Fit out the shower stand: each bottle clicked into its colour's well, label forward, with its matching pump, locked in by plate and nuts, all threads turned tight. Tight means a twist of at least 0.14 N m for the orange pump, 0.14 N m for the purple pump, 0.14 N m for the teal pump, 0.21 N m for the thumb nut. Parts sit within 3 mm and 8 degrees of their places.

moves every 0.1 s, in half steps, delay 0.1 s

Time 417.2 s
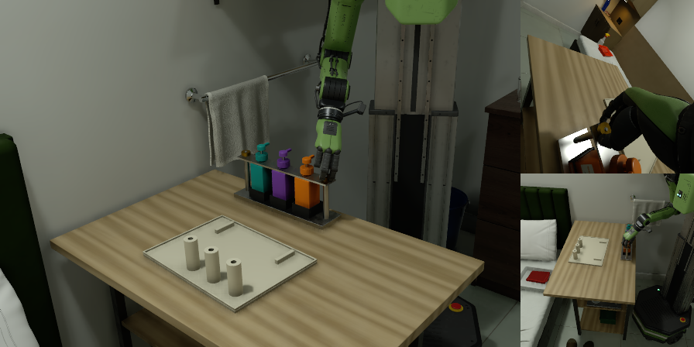C523 R538655595481598502488499401016t514529625i527560625m502560625r490540563e558601691

Rt508542478i493481492m503481489r500500497
R496504501t508538482i494483493m503482491
R496504501501504497500t508533486i494485494m501483492r500500497
R497504503500516489500t506529488i494487495m497485493
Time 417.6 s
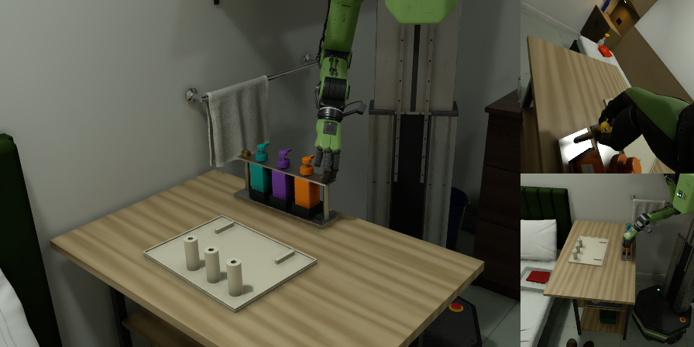C523 R538655595481598501488499401017t513530625i527560625m508563626r490540560e558601691

R494504502499530481500t507525491i496488496m498487494r500501497
R492502501496540474500t508523492i496489496m499487495
R490502502493542473500t510523492m500485494
R491502504491542473500t511527490i496487495m500483493r500501499
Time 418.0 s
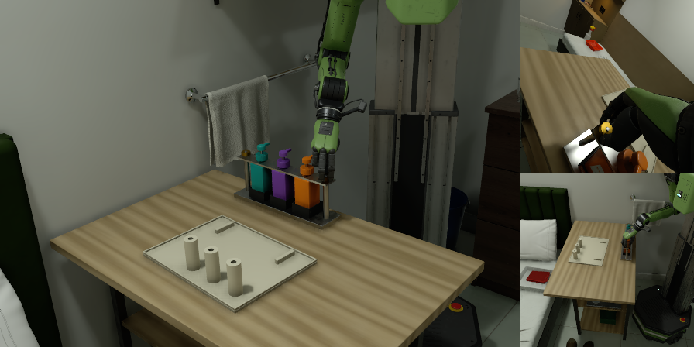C523 R539655595496600500468499405018t510529624i525561626m505564626r490541557e557601691

R491504506489542472500t512530488i497485494
R493504505484542472500t511533486i497483493m499481491r500501499
R492504507483538473500t507536484i496482493m499478490r500501499
R492504507488526481500t507538481i496482492m498477489
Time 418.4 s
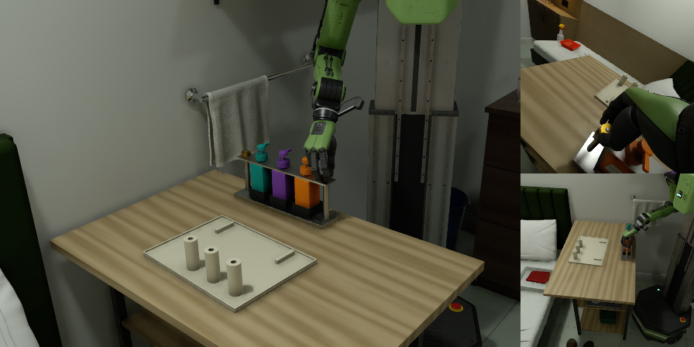C523 R539655595514598489442499418016t515530624i524558625m507564625r490542556e553599693

Rt508539481
R498504505501504497500t508538483i497483493m495479491
Rt509536483i497484493m496480491
Rt510534485i497485494m497481492
